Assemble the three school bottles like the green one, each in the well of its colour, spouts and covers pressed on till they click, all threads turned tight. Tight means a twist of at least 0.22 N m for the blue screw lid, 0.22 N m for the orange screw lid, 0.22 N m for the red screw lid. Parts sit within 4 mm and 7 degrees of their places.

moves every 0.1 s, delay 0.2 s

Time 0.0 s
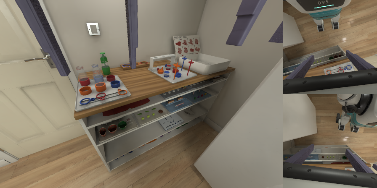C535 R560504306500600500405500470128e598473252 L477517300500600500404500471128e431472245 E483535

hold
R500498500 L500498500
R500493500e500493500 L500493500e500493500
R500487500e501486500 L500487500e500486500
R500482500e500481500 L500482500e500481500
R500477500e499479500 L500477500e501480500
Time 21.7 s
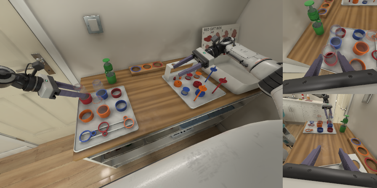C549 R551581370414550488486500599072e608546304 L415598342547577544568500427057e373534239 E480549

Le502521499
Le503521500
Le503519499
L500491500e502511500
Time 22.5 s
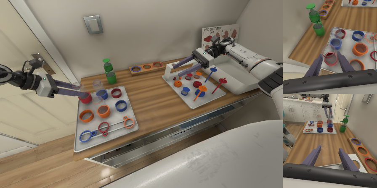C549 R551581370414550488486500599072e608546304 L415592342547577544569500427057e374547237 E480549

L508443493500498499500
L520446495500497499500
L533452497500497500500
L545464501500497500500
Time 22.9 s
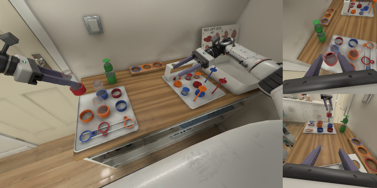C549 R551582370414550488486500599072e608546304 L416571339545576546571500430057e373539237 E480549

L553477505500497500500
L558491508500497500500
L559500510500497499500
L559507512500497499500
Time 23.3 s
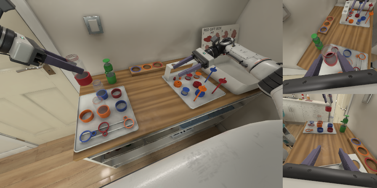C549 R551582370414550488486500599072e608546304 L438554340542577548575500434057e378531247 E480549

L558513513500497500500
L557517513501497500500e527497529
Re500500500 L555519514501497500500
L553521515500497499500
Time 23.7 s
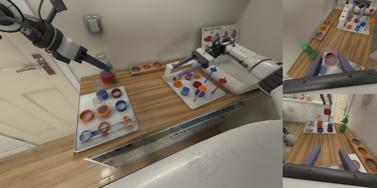C549 R551581370414550488486500599072e609546304 L464558345540577550578500438057e389529261 E480549

L553523515500497499500
L552527516501497500500
L551528517501497500500
L549529518500497500500
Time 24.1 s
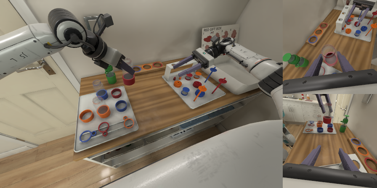C549 R551582370414550488486500599072e609546304 L489568351538577552581500441057e406531274 E480549

L547530520500497500500
L542530521501497500500
L536528520501497499500
L526522517
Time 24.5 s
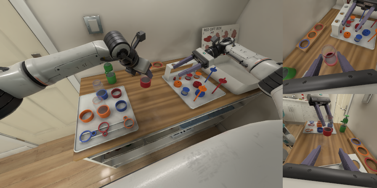C549 R551582370414550488486500599072e609546304 L508579358535577553583500444057e422534281 E480549

L516516514501499500500
L507509509
L502504503500499500500
hold
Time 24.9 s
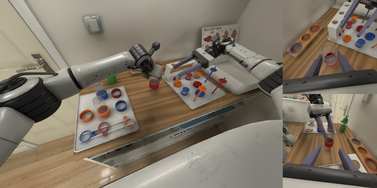C549 R551582370414550488486500599072e608546304 L521589366534577555585500447057e438539283 E480549

hold
hold
hold
L499504500
L498509500501500500500
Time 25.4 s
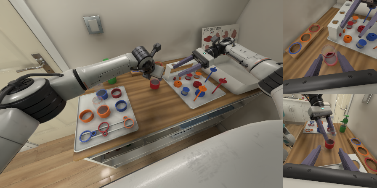C549 R551582370414550488486500599072e608546304 L522590367534577555585500448057e440539283 E480549

L498511500
L499510500
L500509500
L501509500
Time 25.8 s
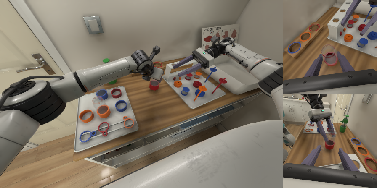C549 R551582370414550488486500599072e608546304 L521593367534576556585501448057e439541283 E480549

L501508500
L500506500
L499504500
L499503500
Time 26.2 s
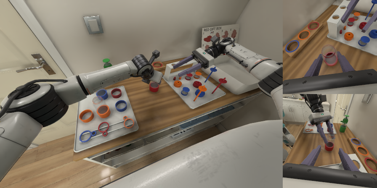C549 R551582370414550488486500599072e608546304 L521598367534576555585501447057e439544283 E480549

hold
hold
hold
L500500500500500500513
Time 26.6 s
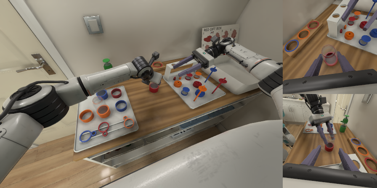C549 R551582370414550488486500599072e608546304 L521599367534576555585501448057e439544283 E480549

hold
hold
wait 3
L500495500
L500485500
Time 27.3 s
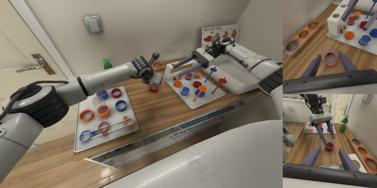C549 R551582370414550488486500599072e608546304 L521599367534576555585501448070e439544283 E480549

R495497499500500499500 L500473499
R487490498501500496500 L499462499501499500500
R474489495501501493500 L496462489501497499500
R459493493501502491500 L492471474502495498500
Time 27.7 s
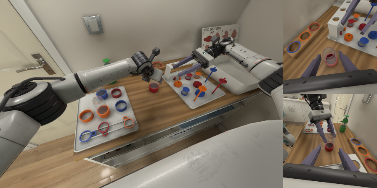C549 R550581370414550488486500599072e609546303 L521592367534576556585501448070e439541283 E480549

R449498491502502489508 L487483463503494498500
R443504490502502488500 L485494458504494498500
R441508490501503488500 L485502456503494498500
R441510490501503488500 L485506456503494498500
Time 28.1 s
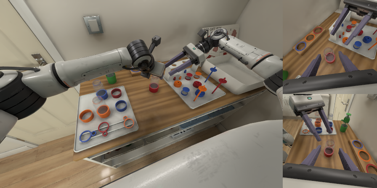C549 R530578367424564491488500599072e609543304 L517579354531572562589501454070e425534281 E480549

R442511490501502487500 L485507457503494498500
R442513490501502487500e463494525 L486507459502494499500
R442515491501503488500e457492525 L488506465502494499500
R443516491501503488500 L491504474502496499500
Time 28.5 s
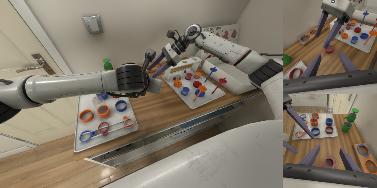C549 R504583362437578494492500600080e595542314 L510580335527568568593500463070e416537279 E480549

R444518490501502487500 L494503485501498500500
R444520490501502487500 L498502494
R448522491501503488500
R454523492501503489500
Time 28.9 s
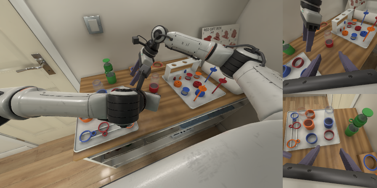C549 R481589359452588497495501600080e577539322 L506581325525565572595500468070e415538278 E480549

R465523494501502491500
R478521496501501494500
R490515498500501497500
R497507499
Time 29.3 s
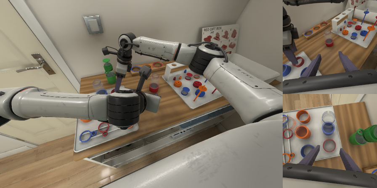C549 R461600355468595499498500600080e551538324 L507582325524566571595500468070e415538278 E480549

hold
hold
hold
R500508500
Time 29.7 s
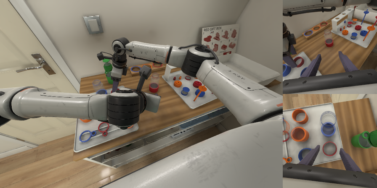C549 R458604355470596499499500600080e546540324 L507582325524566571595500468070e415538278 E480549

R499517499501500500500
R499520499
R499519500
R500516501
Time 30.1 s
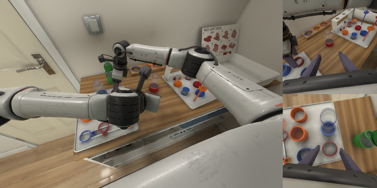C549 R458607354470596500499500600080e546541323 L507582325524566571595500468070e415538278 E480549

R500511500
R500506500
hold
hold
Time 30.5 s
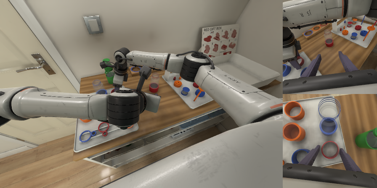C549 R458614354470596500499500600080e546545323 L507582325524566571595500468070e415538278 E480549

R501499500500500500483
hold
R500500500
hold
hold
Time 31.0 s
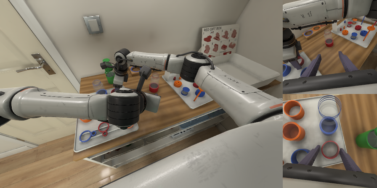C549 R458615354470596500499500600080e546545323 L507582325524566571595500468070e415538278 E480549

R500500500500500500495
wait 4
R501488500
R505476501500502500500
R516468503500506500500
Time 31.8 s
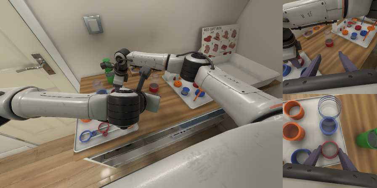C549 R458613354470595500499499600065e546544323 L507582325524566571595500468070e415538278 E480549

R527464505500508500500
R536465507499510500500
R541469508499510500500
R544472509499510499500
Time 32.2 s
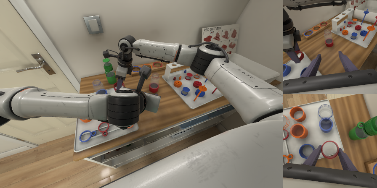C549 R467599356470595504509499600065e554539324 L507582325524566571595500468070e415538278 E480549

R545474509499510499500
R546476509500510499500
R547478509500510500500
R548480509500510500500
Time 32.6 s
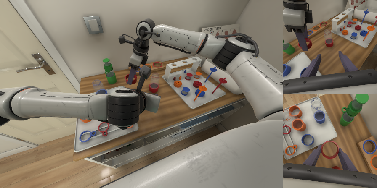C549 R487587360471595508525500597065e571533323 L507582325524566571595500468070e415538278 E480549

R548482509500510499500
R548487509499510499500e530493487
R545494509499509500500e530496485
R534504506500507500500 L500500500
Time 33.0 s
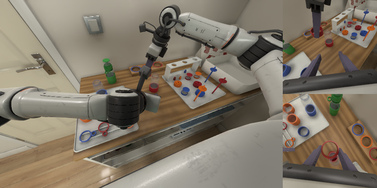C549 R511578365473596513542499591065e591529317 L507582325524566571595500468070e415539278 E480549

R520510504500505499500
R509508502500503499500
hold
hold
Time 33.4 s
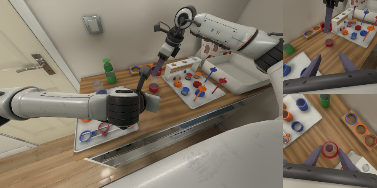C549 R521580366474596515549500587065e598530313 L506582325524566571595500468070e415539278 E480549

hold
hold
hold
R499500500
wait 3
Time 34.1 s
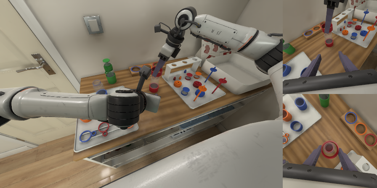C549 R521580366475596515549499587065e598530313 L506582325524566571595500468070e415539278 E480549

R498506500497500496500
R496512500494500491500
R496514501495500490500
R497514501496500492500
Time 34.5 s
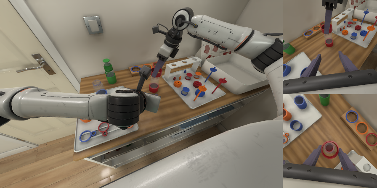C549 R520582366479597512549500587065e596530314 L506582325524566571595500468070e415539278 E480549

R500511500
R501508500
R502505499500500500500
R503503498
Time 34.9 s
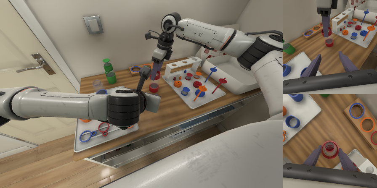C549 R520588367488599507549500587065e588530318 L507582325524566571595500468070e415538278 E480549

R503502498502500504500
R502503499505500508500
R501505500505500509500
R499509500503500508500
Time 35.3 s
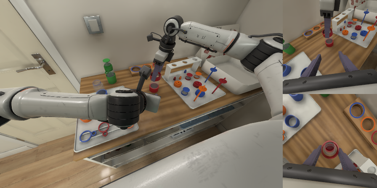C549 R521590366482598510549500587065e593532315 L506582325524566571595500468070e415538278 E480549

R499517500
R499525500501500501500
R500528501
R501526500
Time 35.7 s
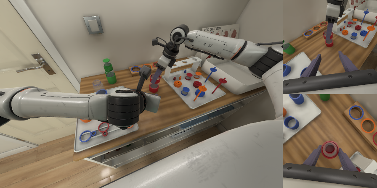C549 R520597366475596514549500587065e598536313 L506582325524566571595500468070e415539278 E480549

R500519500
R500511500
R500505500
R500501500
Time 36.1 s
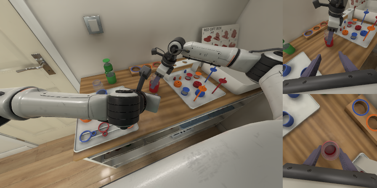C549 R521605366475596514549500587065e598539313 L506582325524566571595500468070e415539278 E480549

hold
hold
R500500500500500500512
hold
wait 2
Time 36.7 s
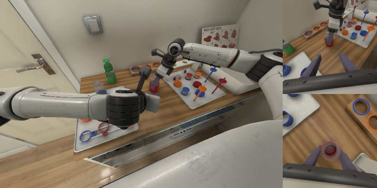C549 R521606366475596514549500587065e598539313 L507582325524566571595500468070e415539278 E480549

hold
hold
R500494500 L499496501500502500500
R500483500 L497489504501505500500
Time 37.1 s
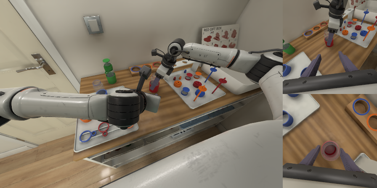C549 R521606366475596514549500587077e598539313 L507582325524566571595500468070e415538278 E480549

R500470500 L492486510502510499500
R500459500e499482502 L486488516502514499500
R501454492499504499500 L481492521502516498500
R504457479498511498500 L479496523502517498500
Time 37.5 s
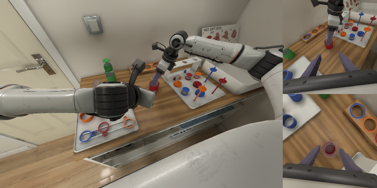C549 R521593366475596514549500587077e598534313 L503577329535564568589500454070e405536273 E480549

R497468466498516498490 L478499523503518498500
R482483457498519497500 L478501522503518498500
R470495455498519497500 L477502521503517498500
R466502458498518498500 L478502520502515498500
